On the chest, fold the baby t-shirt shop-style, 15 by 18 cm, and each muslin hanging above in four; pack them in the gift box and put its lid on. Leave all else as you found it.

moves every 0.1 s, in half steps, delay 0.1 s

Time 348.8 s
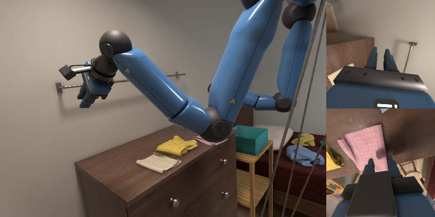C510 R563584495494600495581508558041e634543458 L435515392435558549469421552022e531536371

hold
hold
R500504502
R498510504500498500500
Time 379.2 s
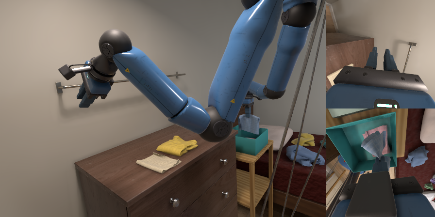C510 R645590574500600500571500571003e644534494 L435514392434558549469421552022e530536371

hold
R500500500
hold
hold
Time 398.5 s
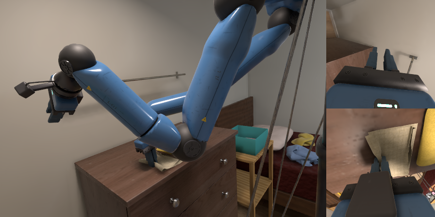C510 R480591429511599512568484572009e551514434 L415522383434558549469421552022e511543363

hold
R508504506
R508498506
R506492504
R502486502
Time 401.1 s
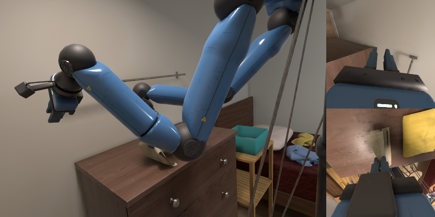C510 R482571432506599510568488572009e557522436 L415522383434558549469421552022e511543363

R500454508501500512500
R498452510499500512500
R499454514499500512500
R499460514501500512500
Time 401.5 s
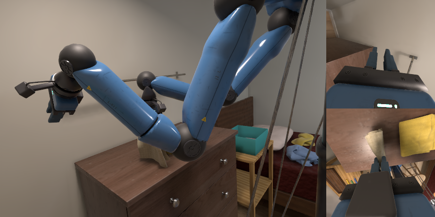C510 R482561434496599510569496573009e560525437 L415522383434558549469421552022e511543363

R499468516501500512500
R501478518500500510500
R505488526500500508500
R510492536502498508500
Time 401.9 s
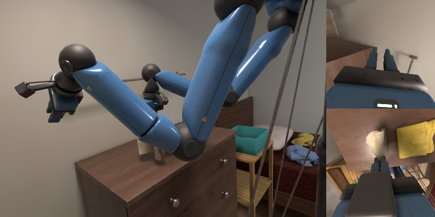C510 R482555438488599510569501573009e562527438 L415522383434558549469421552022e511543363

R516494551502498510500
R521496565502500510500
R528498575502502508500
R534496582502502508500
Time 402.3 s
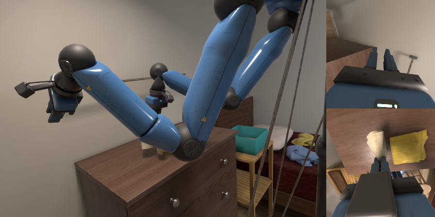C510 R485554450481597511568505573009e567532443 L415522383434558549469421552022e511543363

R538496586502500508500
R542498586504500506500
R544500582
R544500576502500502500
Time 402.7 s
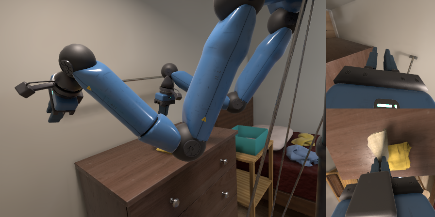C510 R494553469475596513568508573009e575537451 L415522384434558549469421552022e511543363

R543500572
R545502568500502500500
R545504568
R547504568502502498500
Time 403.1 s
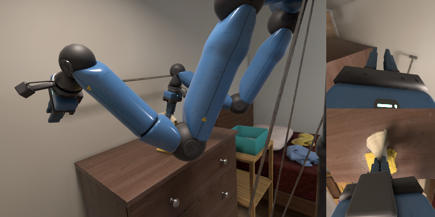C510 R504553485475596513568508573009e582540457 L415522383434558549469421552022e511543363

R547506568
R549508568504502498500
R551510570
R551510568504500496500
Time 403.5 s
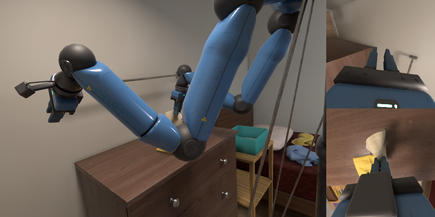C510 R514555501476596515569506572009e588542462 L415522383434558549469421552022e511543363

R553510568
R553508568504502496500
R553508566
R555510563504502496500
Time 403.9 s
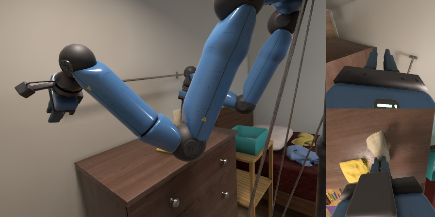C510 R526557516478596517570503572009e593543466 L415522383434558549469421552022e511543363

R559508561
R559506559504502498500
R561506555504502496500
R565504553504500494500
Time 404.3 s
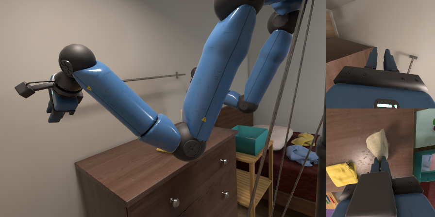C510 R538559530480596519570500571009e598544470 L415522383434558549469421552022e511543363

R568504549504500494500
R572504545504502494500
R576502540504502494500
R580502536504502494500
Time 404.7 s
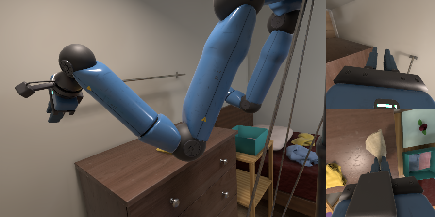C510 R554560541485596522571495571009e603545472 L415522383434558549469421552022e511543363

R582504534504502492500
R584504532502500492500
R584504530502500492500
R584504530502502492500
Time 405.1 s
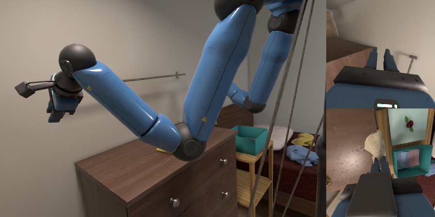C510 R572561549490597523571491570009e608545473 L415522383434558549469421552022e511543363

R584504530500502494500
R584506530498500496500
R586506530498500496500
R589508528496502494500
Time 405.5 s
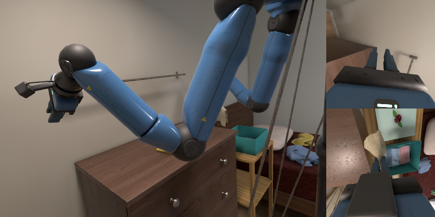C510 R591562556493597523571488570009e614546475 L415522383434558549469421552022e511543363

R593510526494502494500
R597512523494500496500
R597514521494500496500
R597514521494500494500
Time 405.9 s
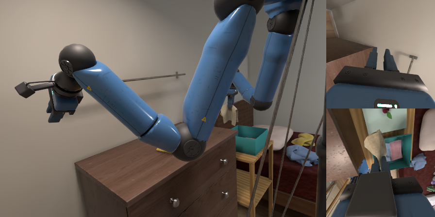C510 R612565561496598518571490570009e620544480 L415522383434558549469421552022e511543363

R591514522492500494500
R581516520492500496500
R569518521494502496500
R557520521494502496500
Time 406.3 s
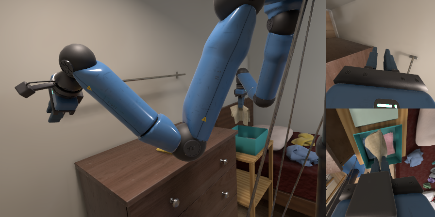C510 R631569566499599512570492571009e626542485 L415522383434558549469421552022e511543363

R545524522494500498500
R535526524494500498500
R531532523494500498500
R531536523494500500500
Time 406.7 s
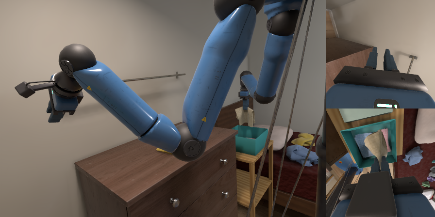C510 R641575572501600507570495571009e630539491 L415522383434558549469421552022e511543363

R529540521496500500500
R525540519496500500500
R523536515496500500500
R519530513496500500500
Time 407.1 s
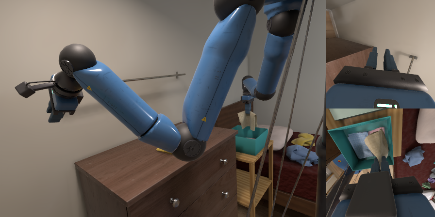C510 R647584576500600502570498571009e632535496 L415522384434558549469421552022e511543363

R512522509
R506514506498500500500
hold
hold
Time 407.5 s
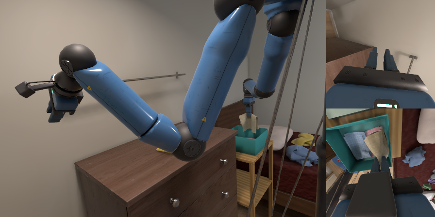C510 R649588578500600500570500571009e634532499 L415522384434558548469421552022e511543363

R500500498
hold
hold
hold
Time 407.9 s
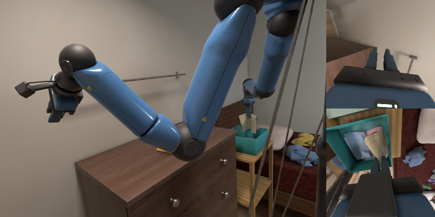C510 R649588578500600500570500571009e634532500 L415522383434558548469421552022e511543363

hold
hold
hold
hold
hold
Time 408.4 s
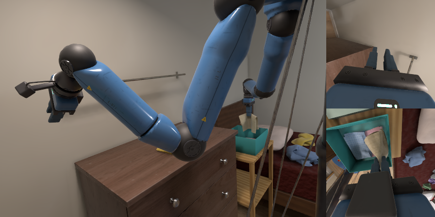C510 R649588578500600500570500571009e634532500 L415522383434558548469421552022e511543363

hold
hold
R502514502
R506530504
R506542504498500500500
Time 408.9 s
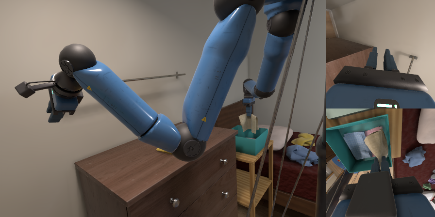C510 R649590578500600500570500571009e634532500 L415522383434558549469421552022e511543363

R506548504
R506546504498500498500
R504540502
R498530498498500500500
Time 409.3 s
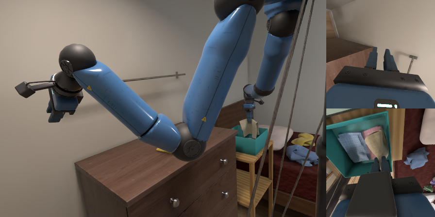C510 R651600579500600498570501571009e635530503 L415522384434558549469421552022e511543363

R492522492496500502500
R485516487496500504500
R483516483494500504500
R481516481494500504500
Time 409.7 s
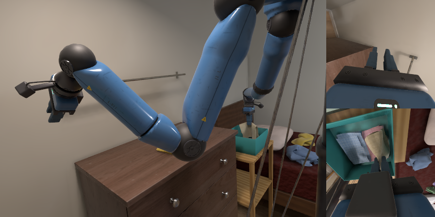C510 R649605578499600495570504571009e635529504 L415522384434558548469421552022e511543363

R481516481494500504500
R481518481494500502500
R483518483496500502500
R485518485496500502500
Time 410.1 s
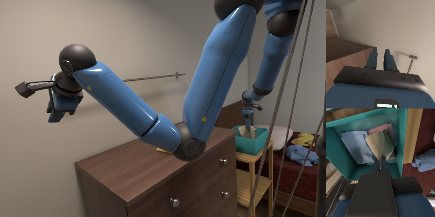C510 R645609573496599491570509571009e634529503 L415522383434558548469421552022e511543363

R485518485496500504500
R483520485496500504500
R483522483496500502500
R483520483496500502500
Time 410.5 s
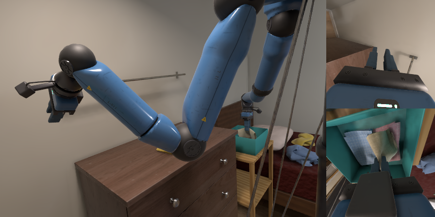C510 R641614570494599488570513570009e633530502 L415522383434558548469421552022e511543363

R483520485496500502500
R483520487496500502500
R485520487498500502500
R485520485498500502500
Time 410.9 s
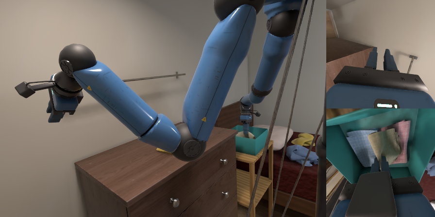C510 R638619567492599485570516570009e632530502 L415522383434558548469421552022e511543363

R485522485498500502500
R483522485496500502500
R483524483496500502500
R483524485498500502500
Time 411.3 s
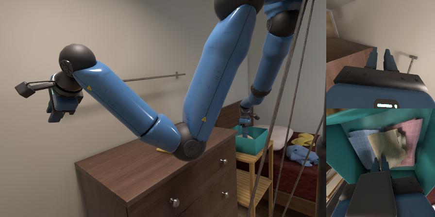C510 R634624563491598482570519569009e631530502 L415522383434558549469421552022e511543363

R485524485498500502500
R487520487498500500500
R487516489498500500500
R492512492
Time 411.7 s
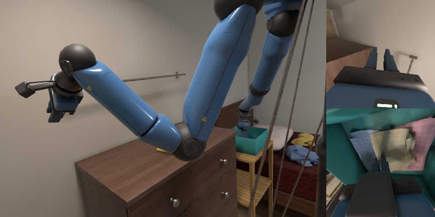C510 R631629560490598480569521569009e630530503 L415522383434558548469421552022e511543363

R496506496498500500500
R498502498
hold
hold
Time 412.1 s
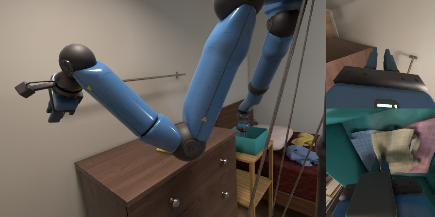C510 R629631559490597479569522569009e629528505 L415522383434558548469421552022e511543363

hold
R496500498
R490500498
R486502499
R486502499500500502510
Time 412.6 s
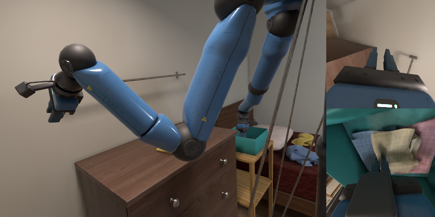C510 R628631558490597479569522569009e629529505 L415522383434558548469421552022e511543363

R490500498500500502505
R494500496500500500515
R496498496
R496496496500500500522
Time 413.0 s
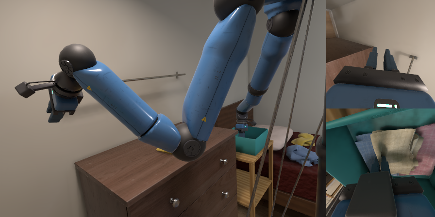C510 R626631558489597479569522569012e628529504 L415522384434558548469421552022e511543363

R496498496
R496498494500500500523
R496494496
R496492496
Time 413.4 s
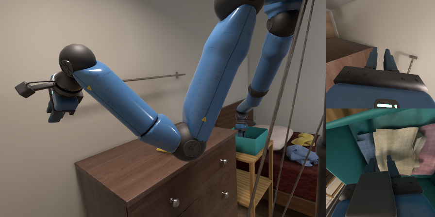C510 R625631557489597479569522569038e627532501 L415522383434558548469421552022e511543363

R498488498
R502484502502500500500
R502476502
R502468500504500498503
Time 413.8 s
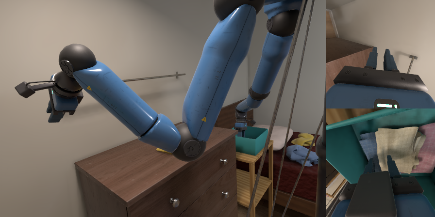C510 R625628557490597480569522569038e627534497 L415522383434558548469421552022e511543363

R500462500
R500462498504500500500
R500456500506500500500
R498450496506500498500
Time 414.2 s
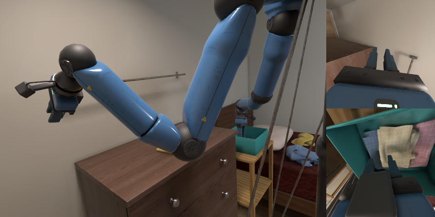C510 R625620557490598483569519569041e626539491 L415522383434558548469421552022e511543363

R496442494506500498500
R494434494508500498503
R492428492508500498500
R492426490508500496500
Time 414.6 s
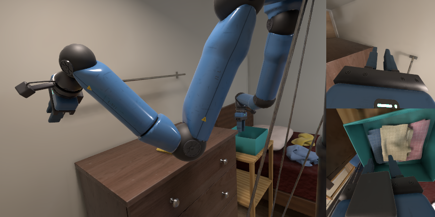C510 R624607556492599489570514570044e625543483 L415522384434558548469421552022e511543363

R492428490510500496500
R492432490510500498500
R492440492508500500500
R494448494506500500503
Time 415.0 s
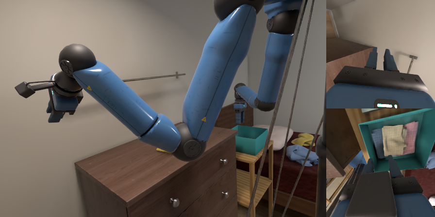C510 R622591554495600496570506571044e624546477 L415522383434558548469421552022e511543363

R496464496504500498500
R498478496
R498490498
R498496500500500500503
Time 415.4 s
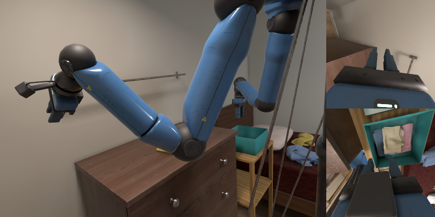C510 R621582553496600500570503571044e624546476 L415522383434558548469421552022e511543363

R500500500500500500503
R502500500500500500503
hold
hold
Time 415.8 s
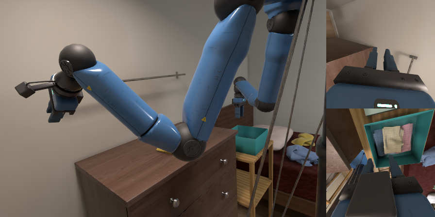C510 R621582553496600500570503571047e624546476 L415522383434558548469421552022e511543363

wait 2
R482494493502500502500
R461488486506500504497
R445484479508500504500
R435482471510500506500
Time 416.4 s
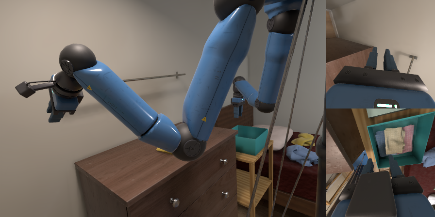C510 R617581551494600502570502571047e623547474 L415522384434558548469421552022e511543363

R428482467508500506500
R424484466506500504500
R424488464504500504500
R424490462504500504500
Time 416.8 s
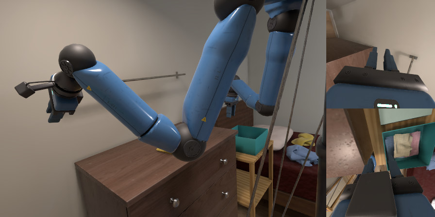C510 R601577544492599509570500571044e620549466 L415522383434558548469421552022e511543363

R422492460
R420492458
R416492454500500504500
R414494452502498504500
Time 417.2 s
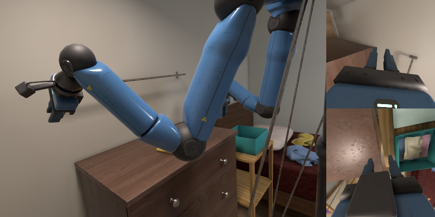C510 R584575535490599511570499571044e617550461 L415522383434558548469421552022e511543363

R413494448
R415494446
R417496444
R421496442500498502497
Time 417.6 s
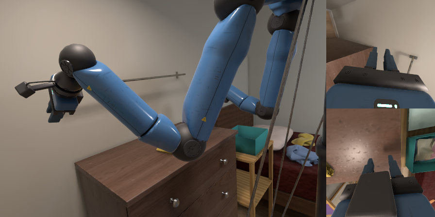C510 R565574523489599512570499572044e614550458 L415522383434558548469421552022e511543363

R423496438500498502497
R425498435
R425498431
R427498429498498500500
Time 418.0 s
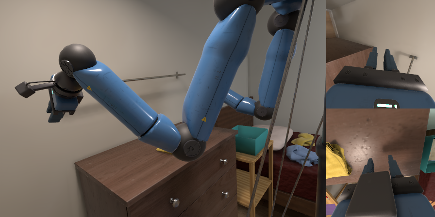C510 R548573509489599513569499572041e610550456 L415522383434558548469421552022e511543363

R427500429498498498500
R427498431498500498500
R427498431496500496500
R429500431496498496500
